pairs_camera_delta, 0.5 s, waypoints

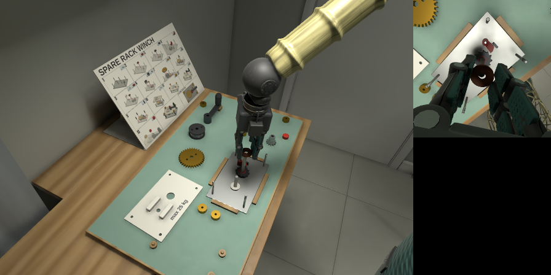R 113 32 794, -5 72 69, 100 2 4, 31. Camera 701, 2 -72 -69

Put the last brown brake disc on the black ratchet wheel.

position x=-1 y=+5 z=+5 rotation rx=-0.1 ry=-0.1 rz=+0.2 grip=-10
